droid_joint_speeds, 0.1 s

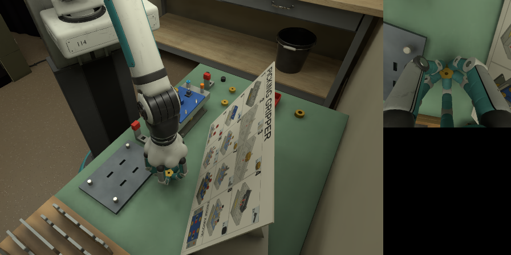R joints 2 45 106 0 30 10, 571 -18 31, 0 0 -100, 98 -20 0, 18, tips 0 -18 146, 16 -6 146, 9 13 146, -10 13 146, -17 -5 147. Torso joints 775. Base. Camera 938 -186 636, -57 38 -73, 57 82 -2

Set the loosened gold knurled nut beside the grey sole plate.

[0.00, 0.11, -0.06, -0.02, -0.04, 0.06, 0.98, 0.000, -0.016, 0.006, 0.021, -0.017, 0.020, 0.012, 0.019, 0.020, -0.014, 0.027, 0.025, -0.024, -0.010, 0.020, 0.000, 0.000, 0.000, 0.00]
